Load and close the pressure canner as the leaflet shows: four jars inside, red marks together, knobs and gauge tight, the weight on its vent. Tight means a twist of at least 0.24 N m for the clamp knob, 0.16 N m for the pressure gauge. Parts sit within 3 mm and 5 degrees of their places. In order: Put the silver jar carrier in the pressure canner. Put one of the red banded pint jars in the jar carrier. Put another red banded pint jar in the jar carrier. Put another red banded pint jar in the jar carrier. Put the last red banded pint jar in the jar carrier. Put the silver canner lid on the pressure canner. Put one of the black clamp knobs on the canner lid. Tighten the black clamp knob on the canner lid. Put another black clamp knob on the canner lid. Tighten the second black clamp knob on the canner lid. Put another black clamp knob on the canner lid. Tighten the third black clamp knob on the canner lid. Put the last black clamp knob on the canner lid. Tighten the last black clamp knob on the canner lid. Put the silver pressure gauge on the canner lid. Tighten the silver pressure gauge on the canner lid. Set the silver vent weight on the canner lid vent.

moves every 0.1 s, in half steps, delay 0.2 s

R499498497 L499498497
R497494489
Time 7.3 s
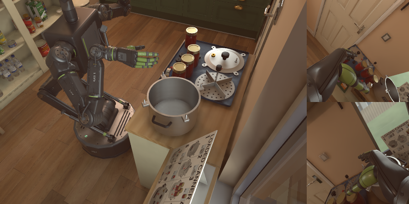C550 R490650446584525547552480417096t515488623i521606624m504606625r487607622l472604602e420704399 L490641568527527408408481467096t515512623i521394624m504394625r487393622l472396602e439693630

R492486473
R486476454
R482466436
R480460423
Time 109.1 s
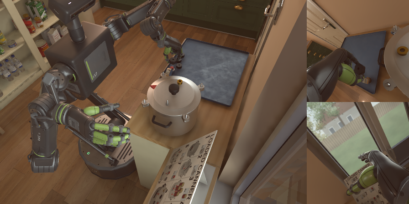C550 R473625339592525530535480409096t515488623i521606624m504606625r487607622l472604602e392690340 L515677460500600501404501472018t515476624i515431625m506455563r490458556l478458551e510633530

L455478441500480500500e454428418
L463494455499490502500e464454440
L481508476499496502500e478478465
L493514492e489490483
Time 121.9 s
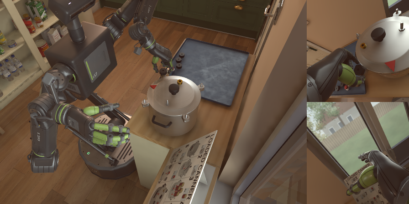C550 R473625339592525530535480409096t515488623i521606624m504606625r487607622l472604602e392690340 L503680445501600501401501511026t515482624i515425626m507456574r490460566l479460559e496610523

L498500504501426503500e482492433
L498500504501470503500
hold
L498498504500500500500
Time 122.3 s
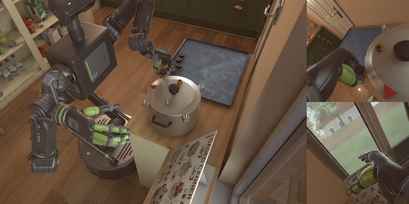C550 R473625339592525530535481409096t515488623i521606624m504606625r487607622l472604602e392689340 L503680445500600502414501449026t515482624i515425626m507456574r490460566l478461559e491604503

Lt500496500i500504500
L497500501t500488500i501513500
L498500504t500488500
L499500506500502500500t500500499i500502499
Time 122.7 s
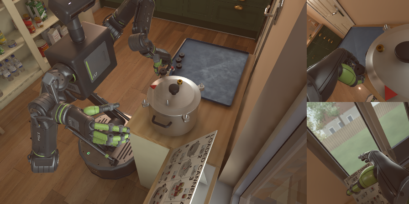C550 R473625339592525530535480409096t515488623i521606624m504606625r487607622l472604602e392689340 L503680445500600502414501448023t515480624i515427626m507456574r490460566l478461559e490604502

L499500506502504501500t500496498i501507497m500500499r500500499l501500499
L499502506502526501500t500489496i501513496m500500497r500500497l501500497
L500500504500554500500t500484496i502516496
L499500506499580502500m500500497r500500497l501499497
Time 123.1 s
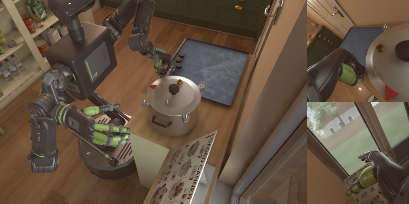C550 R473625339592525530535480409096t515488623i521606624m504606625r487607622l472604602e392689340 L503680445500600503412502452018t516476624i515430625m507456573r490460565l479461559e490604503

L499500506499600502500t499484496i502516496m500500497r500500497l501499498e528526595
L500500504500610500500m500500497l501499498
L500500504500612500500m500500497r500500497l500500498
L502500505498608499500e525570605
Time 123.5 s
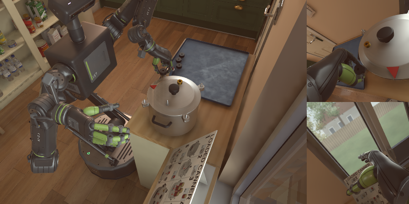C550 R473625339592525530535480409096t515488623i521606624m504606625r487607622l472604602e392689340 L503680445500600503401499513017t517475624i515431625m507456569r490460561l479460555e495608517

L502500505498602499500m500500497r500499497l500500498
L502500505500596500500
L503500506500592500500t498484496m500500497r500499498l500499498
L504502505498590499500e526578532
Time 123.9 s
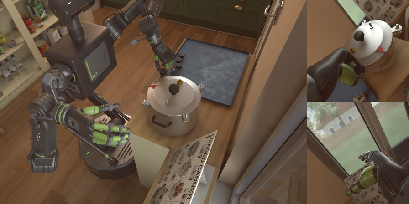C550 R473625339592525530535480409096t515488623i521606624m504606625r487607622l472604602e392690340 L503680445501600503439498579017t517475624i515431625m507456566r490459558l479460553e501621538

L504502505499590502500e536592508
L506502506499592502500t497484496m500499499r500499499l500499499e542598486
L506504506500596500500e538582468
L504504505500602500500
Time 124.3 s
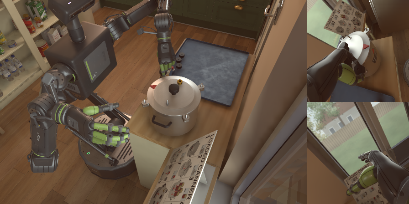C550 R473625339592525530535480409096t515488623i521606624m504606625r487607622l472604602e392690340 L502680445501600502502498600017t517475624i515431625m507456564r490459557l478459551e506638544

L504502502501590503500i503517496r499499499
L504502502501564503500
L504502502500546500500
L502502501500540500500
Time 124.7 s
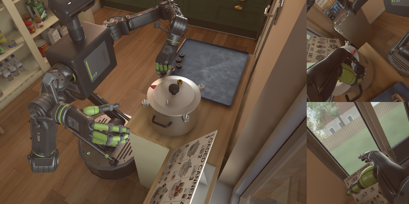C550 R473625339592525530535480409096t515488623i521606624m504606625r487607622l472604602e392690340 L502680445501600501559499581017t517475624i515430625m507455563r490458556l478458551e513650535

L502502501500538500500
L502502501500536500500e506500467
L502502501500528500500
L502502501500514500500
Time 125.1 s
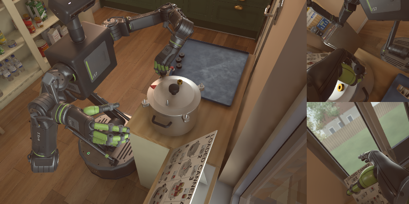C550 R473625339592525530535480409096t515488623i521606624m504606625r487607622l472604602e392690340 L503680445500600500581499558017t516475624i516430625m507455563r489457556l478458551e516652528

hold
hold
L500502500t499493498i501509498
L500500500501494498500t501500500i500501500
L501500498499472497500t500502500i500498500
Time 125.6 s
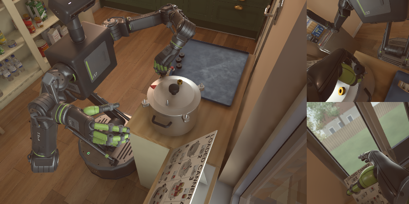C550 R473625339592525530535480409096t515488623i521606624m504606625r487607622l472604602e392690340 L503680445500600500588500547017t516475624i516430625m507455563r489457556l478458551e516652525

L500500500498446499500t500503500i500496500
L499498502498418499500t499503500i500496500e481484569
L499496502498400499500
L499494502497396501500t500502500m500501503r500501502l500501501e471468566
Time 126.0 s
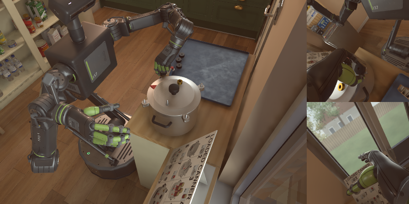C550 R473625339592525530535481409096t515488623i521606624m504606625r487607622l472604602e392690340 L503680444501600500576499565021t516478624i516428625m507455563r489457556l478458551e515652530

L497496501497402501500t499502500i499499500m500500506r501503503l501503503e472456548
L497496501497406501500t499502500m500500506r500502506l500501504
L497496501497406501500m500500506r500501504l501501503
L499498502499408502500m500501505r500500503l501500506e486450488
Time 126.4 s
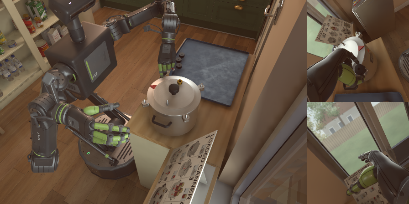C550 R473625339592525530535480409096t515488623i521606624m504606625r487607622l472604602e392690340 L503680444501600501513499599025t516480624i516425625m507456566r490459557l478460552e509644543

L500496500500406500500m499501504r500500502
L498496499500404500500r500500502
L498496499500398500500m500500501r500500502
L499498502500392500500r500500502e488430405
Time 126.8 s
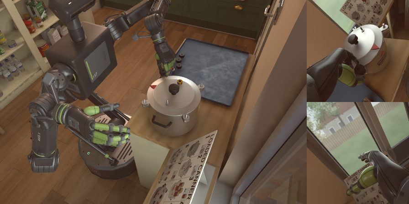C550 R473625339592525530535480409096t515488623i521606624m504606625r487607622l472604602e392690340 L503680445501600501446499584026t515481624i515425625m506457573r490460562l479461558e506634541

L497498501500388500500r500500502e476424394
L497498501500388500500e471434389
L498500504502388501500
L498500504504396502500e462458407
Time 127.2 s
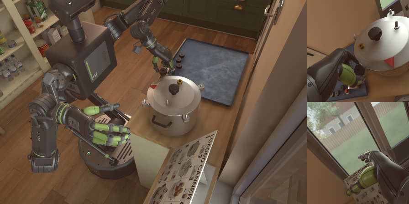C550 R473625339592525530535480409096t515488623i521606624m504606625r487607622l472604602e392690340 L503680444500600501402500520026t515482624i515425625m506457574r490460565l479461559e504619522

L498500504502434501500
L496496503500476500500
hold
hold
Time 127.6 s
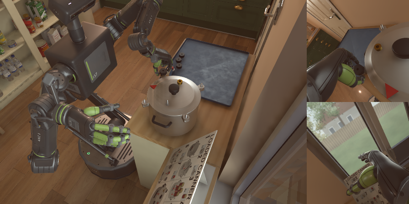C550 R473625339592525530535481409096t515488623i521606624m504606625r487607622l472604602e392690340 L503680445500600502410501455026t515482624i515425625m506457574r490460566l479461559e497611504

L501500503t500495500i500506500
Lt500489500i500512500e496494498
L500500504t500489500i500512500
L497498505500506500500t500499500i500502499
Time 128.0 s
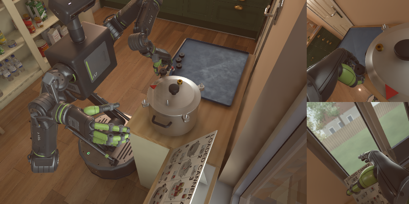C550 R473625339592525530535480409096t515488623i521606624m504606625r487607622l472604602e392689340 L503680445500600502412501452025t515481624i515426625m506457574r490460566l479461559e497611504

L499500506502528501500t500496499i501507498m500500499r500500499l500500499
L500500504500554500500t500489497i502514496m500500497r500500497l500500497
L498500504500580500500t500484496i503517496
L498500504500600500500m500500497r500500497e521530591
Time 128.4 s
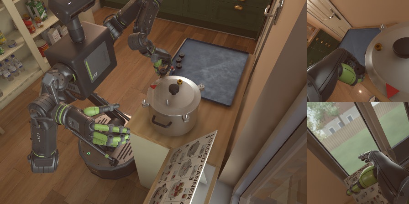C550 R473625339592525530535481409096t515488623i521606624m504606625r487607622l472604602e392689340 L503680445500600503409501460019t516477625i515430626m507457574r490460565l479460559e497610506

L500500504500610500500t499483496i502518495m500500497r500500497l501499498
L500500504500610500500m500500497l501499498
L501500503500608500500m500500497r500500497l501499498e518568601
L502500505497604501500m500500497r500499497l500500498
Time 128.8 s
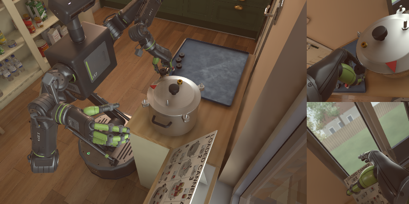C550 R473625339592525530535480409096t515488623i521606624m504606625r487607622l472604602e392689340 L503680445500600503404500527017t517476624i516431625m507457570r490460562l479460556e502617524

L502500505497598501500
L503500504498594499500m500500497r500499498l500500498
L504500505500590500500e518566521
L504500505500592500500e529582502
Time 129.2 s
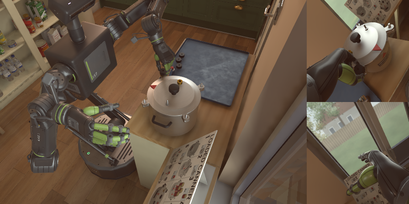C550 R473625339592525530535480409096t515488623i521606624m504606625r487607622l472604602e392690340 L503680445501600502450498587017t517476624i515431625m507457566r490460558l479460553e505632542

L504502505500596500500t498483495m500499499r500499499l500499499e537594474
L504502505499604502500
L504502505501604503500
L504502502499580502500t497484496m500499499r499499499
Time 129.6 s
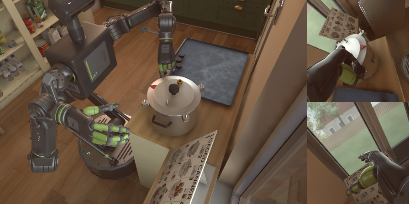C550 R473625339592525530535480409096t515488623i521606624m504606625r487607622l472604602e392690340 L502680445502600502517498598017t517476624i515431625m507456564r490459557l479459552e511648542

L502502501499554502500
L502502501500540500500
L502502501500538500500
L502502501502538501500
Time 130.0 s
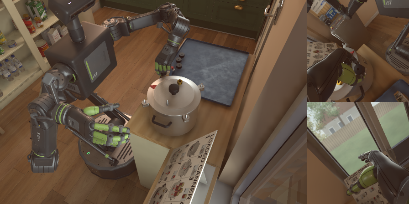C550 R473625339592525530535480409096t515488623i521606624m504606625r487607622l472604602e392690340 L502680445501600500570499571018t517475624i515431625m507455563r490458556l478458551e515654531

L503502499502534501500
L503502499500522500500
hold
hold
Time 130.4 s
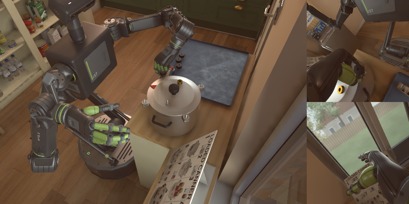C550 R473625339592525530535480409096t515488623i521606624m504606625r487607622l472604602e392690340 L503680445500600500587500550018t516476624i515431625m507455562r490458556l478458551e517656524

L501500498t498488497i503514497
L501500498500494500500t499496499i501505499
L501500498498472499500t500501500i500499500
L501498498498446499500t500503500i499497500
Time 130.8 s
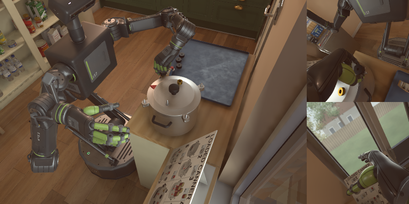C550 R473625339592525530535480409096t515488623i521606624m504606625r487607622l472604602e392690340 L503680445500600500588500547018t516476624i515431625m507455562r490458556l478458551e517656523

L502498501498418499500t500504500i499495500e483486568
L499498502498400499500t500505500i500494500m500501505r500500503l500501501
L498496504497396501500t499504500i500496500m500502507r500501504l501502505
L499496502497400501500t499502500m500501508r500502507l500501504e475462550
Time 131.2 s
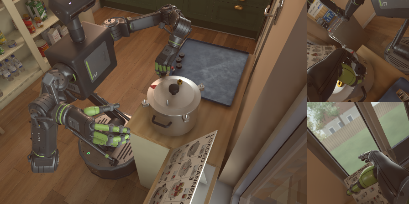C550 R473625339592525530535481409096t515488623i521606624m504606625r487607622l472604602e392690340 L503680444501600500565499576023t516479624i515428625m507455562r490458556l478458551e515654532

L499496502497404501500m500500506r500500504l500501503
L497496501499404502500m500500505r500500504l500500502
L497496501499404502500r500500502e492450486
L498496499500402500500r500500502l501500502
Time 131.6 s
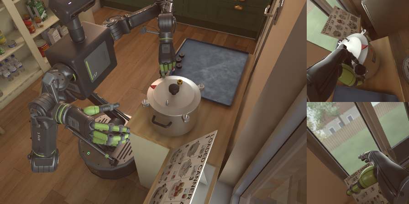C550 R473625339592525530535480409096t515488623i521606624m504606625r487607622l472604602e392690340 L503680444501600501495499600028t515483624i515424625m507456571r490459562l478460556e510647543

L500498500500398500500r500500502
L497498501500394500500l500500502e501436419
L497498501500390500500r500501501l500500501e489424403
L499498502500388500500
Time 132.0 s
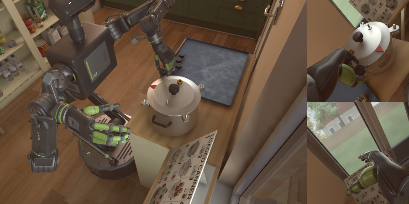C550 R473625339592525530535480409096t515488623i521606624m504606625r487607622l472604602e392690340 L503680444501600501430500571028t515483624i515424625m507457574r490459565l479460558e509636536

L497498501502388501500l501501501e468426392
L497498501504390502500e444412397
L498498504503402499500e437420416
L498498504501444498500
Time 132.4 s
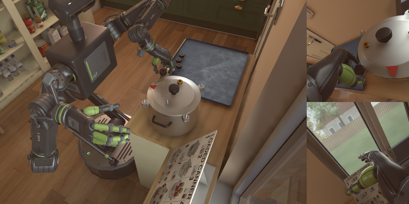C550 R473625339592525530535480409096t515488623i521606624m504606625r487607622l472604602e392689340 L503680444500600501400500496028t515483624i515424625m507457574r490460566l478461559e505621515

L498496504500482500500
hold
hold
L498500504t500492500i500509500
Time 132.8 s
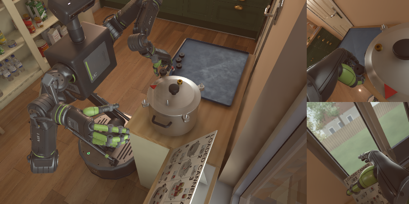C550 R473625339592525530535481409096t515488623i521606624m504606625r487607622l472604602e392689340 L503680444500600502412502452028t515483624i515424625m507457574r490460566l479461560e497611504

L498500504t500488500i500512500
L500500504t500489500i501513500
L500500504500506500500t500501500i501503499
L499500506500528500500t500495498i501509497m500500499r500500499l500499499
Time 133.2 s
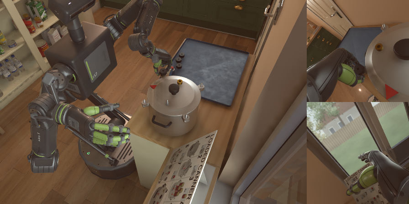C550 R473625339592525530535480409096t515488623i521606624m504606625r487607622l472604602e392689340 L503680445500600502412501452019t515477624i515429626m507457574r490460566l479461560e497611504

L500500504500554500500t501487496i502515495m500500497r500500497l500500497e507504542
L499500502500580500500t500483495i502517495l501500497
L499498502500600500500t500489498i502511498m500500497r500500497l501500497
L499498502499608502500t499494499i501506499m500500497r500500497l501499497e524546606
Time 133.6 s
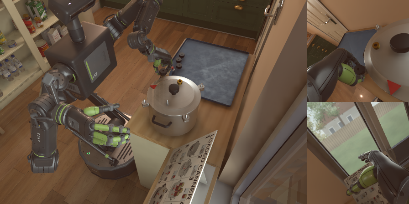C550 R473625339592525530535480409096t515488623i521606624m504606625r487607622l472604602e392689340 L503681445500600503404501471018t516477624i515432625m507457573r490460565l479461559e498612509

L501498503499610502500m500500497
L501500503500608500500t499492498i501508498m500500497r500500497l500500498
L501500503498602499500t500489498i502511498m500500497r500499497l500500498e510566583
L500500504500596500500t499487497i502512497m500500497l500500498
